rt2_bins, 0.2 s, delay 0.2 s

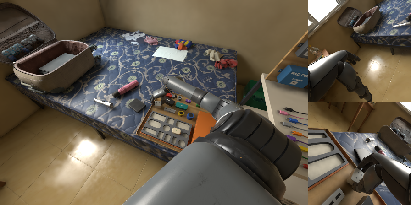R 537 -414 48, 0 0 -100, 66 75 0, 40, tips 17 18 123, 26 75 124, 6 74 124, -13 40 63. L 419 439 334, 0 0 -100, -100 0 0, 96, tips 17 13 122, 29 -106 123, 6 -107 125, -18 -107 121. Base. Head -38 50. Camera 111 -48 723, 51 -40 -77, -62 -79 0

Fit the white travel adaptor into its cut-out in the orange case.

0 102 131 137 128 128 113 188 128 128 128 128 128 128 128 128 128 128 129 126 128 128 128 128 128 128 0 128 128 128 128 128 128 128 128 128 128 128 128 128 128 128 128 128
